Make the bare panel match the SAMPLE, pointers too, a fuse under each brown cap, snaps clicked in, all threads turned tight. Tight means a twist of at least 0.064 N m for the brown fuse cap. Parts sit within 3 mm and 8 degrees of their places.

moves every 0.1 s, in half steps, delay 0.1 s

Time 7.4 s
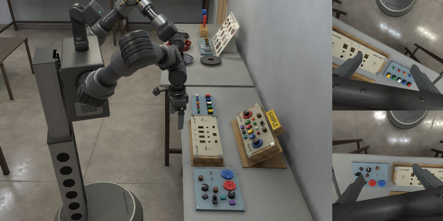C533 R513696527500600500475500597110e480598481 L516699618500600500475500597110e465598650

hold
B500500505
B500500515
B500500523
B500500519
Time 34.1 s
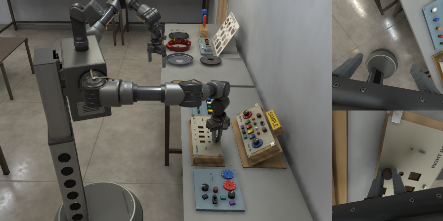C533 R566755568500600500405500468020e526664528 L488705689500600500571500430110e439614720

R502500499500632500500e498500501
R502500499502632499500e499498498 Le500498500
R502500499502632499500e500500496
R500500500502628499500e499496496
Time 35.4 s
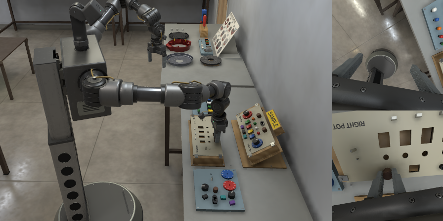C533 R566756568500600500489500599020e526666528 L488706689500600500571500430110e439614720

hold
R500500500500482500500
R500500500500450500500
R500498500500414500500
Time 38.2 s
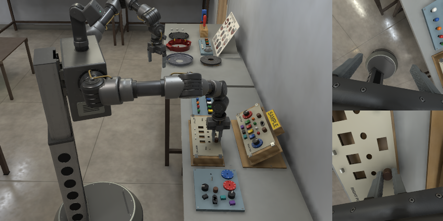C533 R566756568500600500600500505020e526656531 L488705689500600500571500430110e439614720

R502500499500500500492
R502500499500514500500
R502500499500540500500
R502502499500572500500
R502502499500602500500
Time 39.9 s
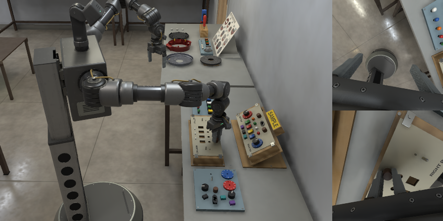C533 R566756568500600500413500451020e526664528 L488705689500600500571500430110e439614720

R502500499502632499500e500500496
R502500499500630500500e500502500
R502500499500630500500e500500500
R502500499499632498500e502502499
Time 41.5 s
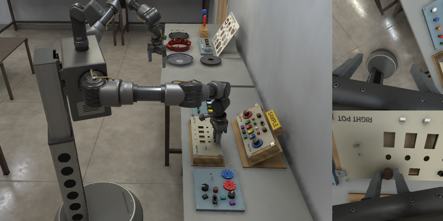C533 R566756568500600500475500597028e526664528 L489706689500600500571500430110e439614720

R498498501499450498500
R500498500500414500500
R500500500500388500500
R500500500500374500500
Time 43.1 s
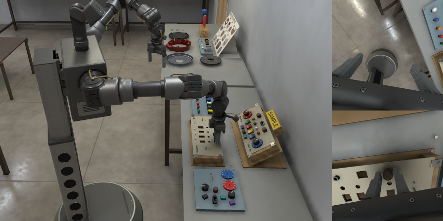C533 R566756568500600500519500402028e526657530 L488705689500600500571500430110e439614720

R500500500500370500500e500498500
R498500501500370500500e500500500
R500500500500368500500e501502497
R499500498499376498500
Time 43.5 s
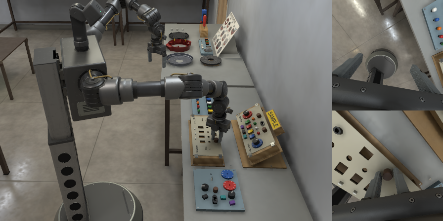C533 R566756568500600500588500453028e526657530 L488705689500600500571500430110e439614720

R499500498499392498500e499500498
R500498500500422500487
R500500500498462501500
R500498500500488500500
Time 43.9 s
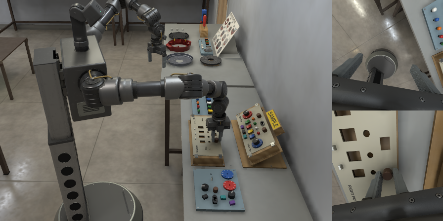C533 R566756568500600500599500517020e526657530 L488705689500600500571500430110e439614720

hold
R501500502500514500500
R501500502500540500492
R501502502500574500500
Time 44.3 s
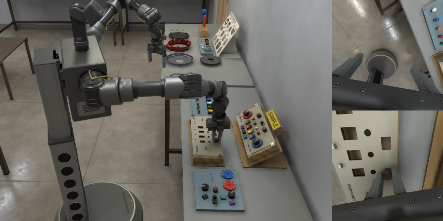C533 R566756568500600500599500513020e526657530 L488705689500600500571500430110e439614720

R501502502500604500500
R500502500500624500500
R503502501502630499500
R502502499502632499500
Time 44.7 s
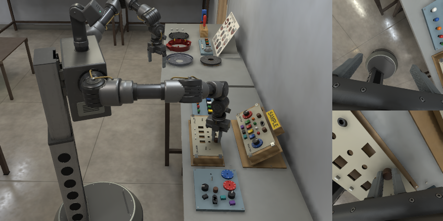C533 R566756568500600500584500445020e526661529 L488705689500600500571500430110e439614720

R503500501502632499500e500518494
R503500501502634499500e501506497
R503500501502632499500e502498499
R503500501502634499500e499498498
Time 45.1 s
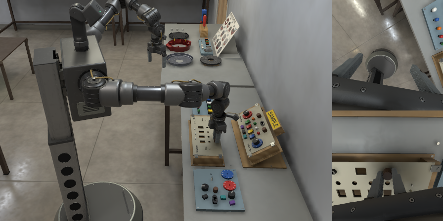C533 R566756568500600500510500400020e526664528 L488705689500600500571500430110e439614720

R502500499502634499500e500498496
R502500499502632499500e500500496
R502500499502632499500e500502496
R502500499502632499500e500500496
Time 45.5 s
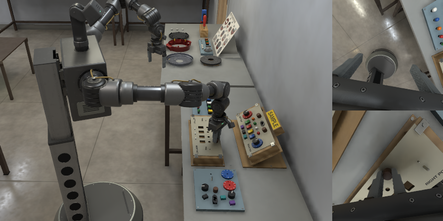C533 R566756568500600500428500430020e526664528 L488705689500600500571500430110e439614720

R502500499502634499500e500498496
R502500499500632500500
R502500499500632500500e497500499
R502500499499630498500e500498500
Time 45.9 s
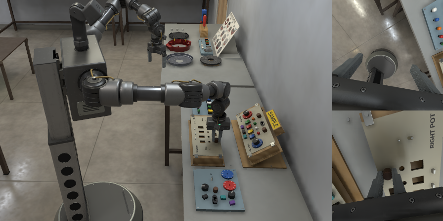C533 R566756568499600500401499513020e526665528 L488705689500600500571500430110e439614720

R502500499499632498500e500498500
R502500499500620500500e500500500
R502500499502596499500
R500500500499562498500
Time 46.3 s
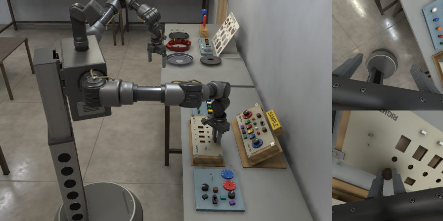C533 R566756568499600500444499583020e526665528 L488706689500600500571500430110e439614720

R500500500499530498500
hold
hold
hold
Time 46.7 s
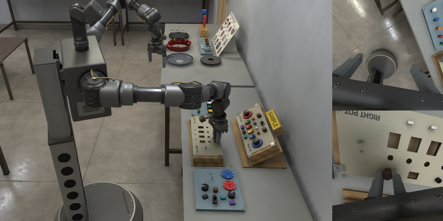C533 R566756568500600500462500593020e526666528 L489705689500600500571500430110e439614720

R500500500500500500510
R500500500500500500508
hold
hold
R500498500499482498500
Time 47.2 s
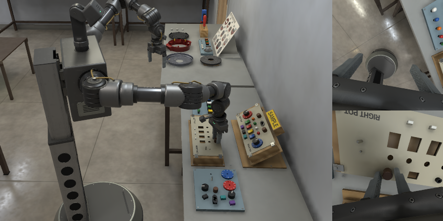C533 R566756568500600500462500593028e526666528 L489706689500600500571500430110e439614720

R500498500499450498500e501482502
R500498500500414500500
R500500500500388500500
R500500500500376500500
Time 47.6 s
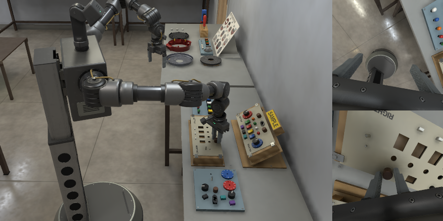C533 R566756568500600500436500577028e526663528 L489705689500600500571500430110e439614720

R500500500500370500500e500470511
R500500500498368501500
R500500500497368499500e501478508
R500498500499370498500e500492500
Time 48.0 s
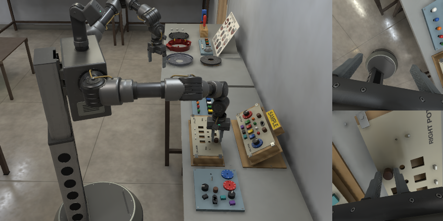C533 R566756568500600500400500500028e526658530 L489705689500600500571500430110e439614720

R499500498500370500500e500502496
R499500498500368500500e499502498
R499502498500368500500e499504498
R500498500500370500500e500498500
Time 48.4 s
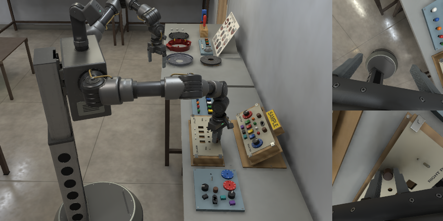C533 R566756568500600500437500422028e526657530 L488706689500600500571500430110e439614720

R498498501500370500500e499500503
R501498502499370498500e501500497
R500502500499368498500
R500500500500368500500e500500500
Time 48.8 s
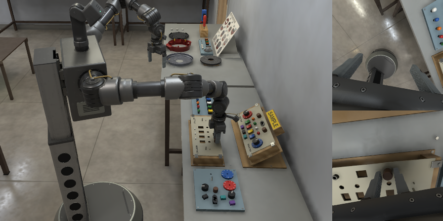C533 R566756568500600500521500402028e526657530 L488706689500600500571500430110e439614720

R500500500498368501500e502504499
R500500500500370500500e501504497
R500498500500368500500e500500500
R499500498500378500500
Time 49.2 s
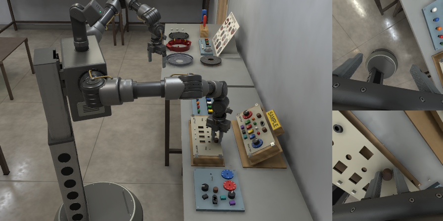C533 R566756568500600500590500456028e526657530 L489705689500600500571500430110e439614720

R500500500499392498500e500496500
R500498500499422498486e500502496
R498500501500460500500
hold
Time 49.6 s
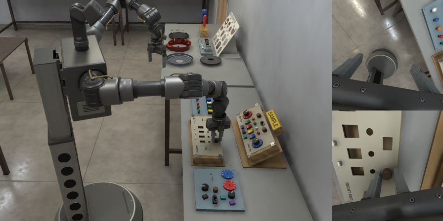C533 R566756568501600500596499527028e526657530 L489705689500600500571500430110e439614720

R500500500
hold
hold
R502500499500514500492
R502500499500540500500
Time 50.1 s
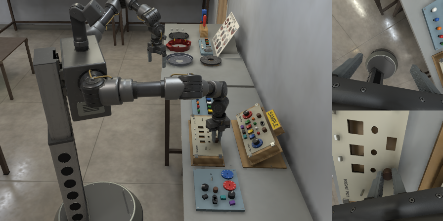C533 R566756568500600500595500532020e526658530 L488705689500600500571500430110e439614720

R502502499500572500500
R502502499500604500500
R502502499500624500500
R502502499500632500500
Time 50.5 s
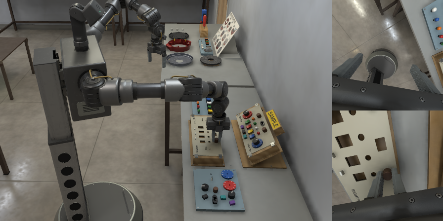C533 R566756568500600500599500489020e526660529 L488705689500600500571500430110e439614720

R502502499502632499500e501520491
R502502499502634499500
R502502499502632499500e501502497
R502500499502632499500e501496497
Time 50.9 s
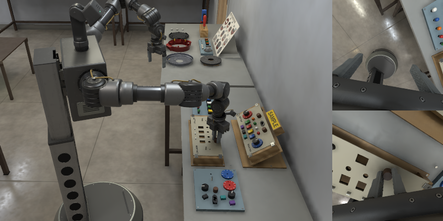C533 R566756568500600500554500416020e526665528 L488706689500600500571500430110e439614720

R502500499502630499500
R502500499500632500500e498504501
R502500499502632499500e501498497
R502500499502632499500e501498497
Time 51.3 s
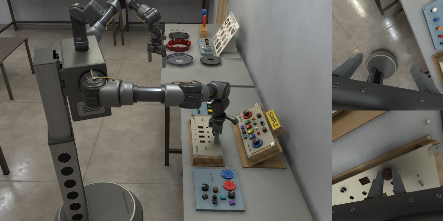C533 R566756568500600500468500405020e526665528 L488706689500600500571500430110e439614720

R502500499502632499500e501498497
R502500499502632499500e501498497
R502500499501632497500e500500496
R502500499502632499500e500502496
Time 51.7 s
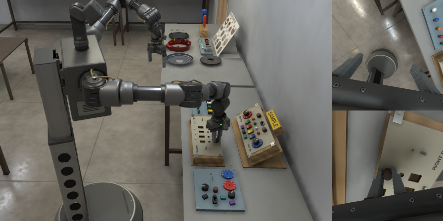C533 R566756568500600500406500466020e526665528 L489705689500600500571500430110e439614720

R502500499500632500500e498498501
R502500499500632500500e500498500
R502500499499618498500e502500499
R502500499501594497500
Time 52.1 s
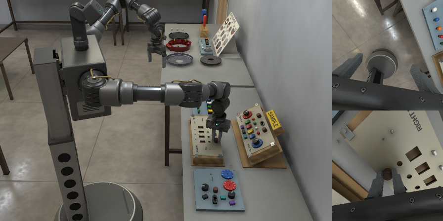C533 R566756568499600500415500553020e526665528 L488706689500600500571500430110e439614720

R502500499499564498500e500498500
R502500499500532500500
hold
hold
